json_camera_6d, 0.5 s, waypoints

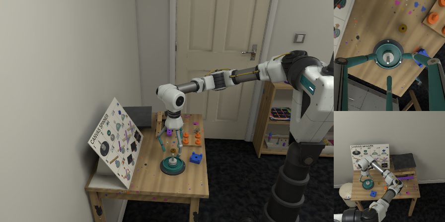R 33 196 1255, 0 87 50, 100 4 -8, 77, tips 0 -45 199, 39 22 200, -39 23 199. Base. Camera 900, 0 -87 -50
{"arm": {"position": [0.033, 0.196, 1.255], "rotation": [0.089, -0.497, 0.863, 0.996, 0.045, -0.076], "gripper": 0.077, "thumb": [0.000, -0.045, 0.199], "index": [0.039, 0.022, 0.200], "middle": [-0.039, 0.023, 0.199]}, "base": [0.000, 0.000, 0.000]}

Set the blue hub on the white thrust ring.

{"arm": {"position": [0.121, 0.195, 1.293], "rotation": [0.332, -0.476, 0.814, 0.943, 0.162, -0.290], "gripper": 0.078, "thumb": [0.000, -0.045, 0.199], "index": [0.040, 0.022, 0.200], "middle": [-0.040, 0.023, 0.199]}, "base": [0.000, 0.000, 0.000]}
